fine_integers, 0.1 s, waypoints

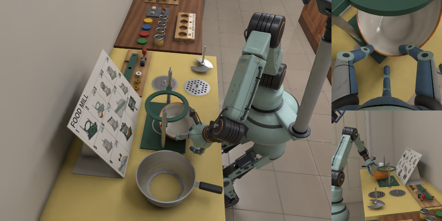R 399 197 56, 25 -57 -78, -95 2 -32, 65, tips 0 -42 147, 35 19 146, -34 20 146. Base. Camera 682 814 882, -21 -67 -71, -97 26 4
39883,19676,5641,18437,-20911,9276,6485,0,-4166,14672,3490,1873,14634,-3449,2025,14618,0,0,0

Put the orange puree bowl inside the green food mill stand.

40861,16887,4943,18453,-21052,9081,616,0,-1474,13740,257,127,13204,-375,209,13287,-45,-6,-1
